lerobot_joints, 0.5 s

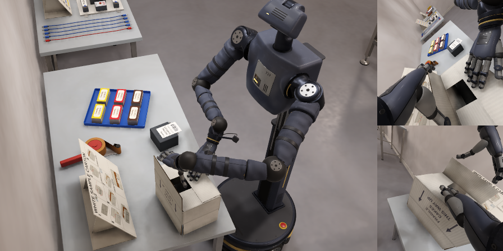R joints 30 19 -75 108 0 -64 64, 418 81 167, 8 21 -97, 91 38 16, 30, tips 56 104 74, 27 144 97, 5 153 102, -18 145 98, -40 123 85. L joints 65 32 -67 73 98 -69 -60, 592 106 291, 6 -2 -100, 1 100 -2, 96, tips 15 36 107, 21 -129 107, 4 -131 108, -13 -130 104, -30 -124 85. Torso joints 869. Base. Camera 1073 1051 1648, -35 -61 -71, -88 47 2
{"right_j1.pos": 30.4, "right_j2.pos": 18.8, "right_j3.pos": -74.9, "right_j4.pos": 107.7, "right_j5.pos": -0.2, "right_j6.pos": -64.3, "right_j7.pos": 63.6, "right_grip.pos": 31, "right_thumb_x.pos": 55.9, "right_thumb_y.pos": 103.8, "right_thumb_z.pos": 74.2, "right_index_x.pos": 26.9, "right_index_y.pos": 143.8, "right_index_z.pos": 96.5, "right_middle_x.pos": 4.6, "right_middle_y.pos": 153.1, "right_middle_z.pos": 102.0, "right_ring_x.pos": -17.8, "right_ring_y.pos": 144.8, "right_ring_z.pos": 97.9, "right_little_x.pos": -39.8, "right_little_y.pos": 123.0, "right_little_z.pos": 85.1, "left_j1.pos": 65.4, "left_j2.pos": 31.7, "left_j3.pos": -66.5, "left_j4.pos": 72.9, "left_j5.pos": 97.7, "left_j6.pos": -68.9, "left_j7.pos": -60.3, "left_grip.pos": 100, "left_thumb_x.pos": 14.5, "left_thumb_y.pos": 36.3, "left_thumb_z.pos": 106.7, "left_index_x.pos": 20.9, "left_index_y.pos": -129.3, "left_index_z.pos": 106.6, "left_middle_x.pos": 4.2, "left_middle_y.pos": -130.5, "left_middle_z.pos": 108.5, "left_ring_x.pos": -12.6, "left_ring_y.pos": -130.5, "left_ring_z.pos": 104.4, "left_little_x.pos": -30.5, "left_little_y.pos": -123.9, "left_little_z.pos": 84.8, "t1.pos": 869.5, "forward.pos": 0.0, "left.pos": 0.0, "turn_left.pos": 0.0}

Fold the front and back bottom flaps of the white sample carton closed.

{"right_j1.pos": 30.5, "right_j2.pos": 18.6, "right_j3.pos": -74.8, "right_j4.pos": 106.7, "right_j5.pos": 2.6, "right_j6.pos": -64.9, "right_j7.pos": 63.3, "right_grip.pos": 28, "right_thumb_x.pos": 55.5, "right_thumb_y.pos": 103.8, "right_thumb_z.pos": 74.0, "right_index_x.pos": 26.8, "right_index_y.pos": 143.1, "right_index_z.pos": 97.2, "right_middle_x.pos": 1.0, "right_middle_y.pos": 148.6, "right_middle_z.pos": 107.2, "right_ring_x.pos": -19.0, "right_ring_y.pos": 142.2, "right_ring_z.pos": 97.3, "right_little_x.pos": -39.7, "right_little_y.pos": 122.3, "right_little_z.pos": 85.8, "left_j1.pos": 67.3, "left_j2.pos": 23.7, "left_j3.pos": -64.6, "left_j4.pos": 56.1, "left_j5.pos": 96.5, "left_j6.pos": -68.0, "left_j7.pos": -72.1, "left_grip.pos": 100, "left_thumb_x.pos": 14.5, "left_thumb_y.pos": 36.5, "left_thumb_z.pos": 106.6, "left_index_x.pos": 20.9, "left_index_y.pos": -129.3, "left_index_z.pos": 106.6, "left_middle_x.pos": 3.4, "left_middle_y.pos": -130.6, "left_middle_z.pos": 108.5, "left_ring_x.pos": -12.6, "left_ring_y.pos": -131.3, "left_ring_z.pos": 104.1, "left_little_x.pos": -30.8, "left_little_y.pos": -124.8, "left_little_z.pos": 83.5, "t1.pos": 869.1, "forward.pos": 0.0, "left.pos": 0.0, "turn_left.pos": 0.0}
